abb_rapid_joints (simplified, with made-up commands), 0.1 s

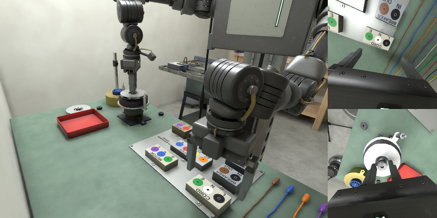R joints 103 47 -123 116 -65 -2 -152, 451 -339 1007, 0 0 -100, 79 61 0, 34. L joints 42 -9 0 67 -19 -110 24, 640 153 959, 0 0 -100, 0 100 0, 110. Torso joints 863. Base. Camera 956 277 1253, -69 -60 -40, -67 74 3
T_ROB_R: MoveAbsJ [103.0,47.2,-123.5,116.1,-64.9,-2.2,-152.0], v10, fine, tool0;
T_ROB_R: g_MoveTo 34.0;
T_ROB_L: MoveAbsJ [42.5,-8.9,-0.2,66.6,-18.6,-110.4,23.6], v10, fine, tool0;
T_ROB_L: g_MoveTo 110.0;
Set_torso [862.7];
Set_base [0.0,0.0,0.0];

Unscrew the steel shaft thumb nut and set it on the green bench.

T_ROB_R: MoveAbsJ [101.8,47.7,-121.4,116.0,-66.4,-2.4,-125.1], v100, fine, tool0;
T_ROB_L: MoveAbsJ [42.4,-8.8,-0.1,66.6,-18.6,-110.3,23.6], v10, fine, tool0;
Set_base [-0.1,0.0,0.0];
